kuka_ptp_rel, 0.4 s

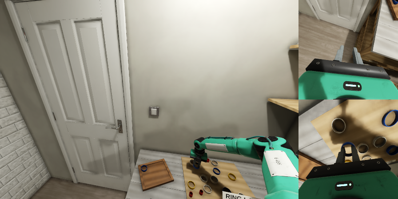R joints 69 68 -105 72 93 -54 51, 526 -615 842, -1 -1 -100, -73 -69 1, 20. L joints 38 58 -92 125 -6 -52 76, 435 189 863, 63 -27 -73, -40 -91 -1, 30. Torso joints 774. Base. Camera 139 -39 1605, 85 -38 -35, -41 -91 0

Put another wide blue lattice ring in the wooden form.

R: PTP_REL {A1 2.05, A2 -4.62, A3 -1.29, A4 7.83, A5 -6.45, A6 -1.27, A7 5.91}
R: GRIP(24.4)
L: PTP_REL {A1 0.05, A2 0.06, A3 0.01, A4 0.12, A5 0.07, A6 -0.05, A7 -0.04}
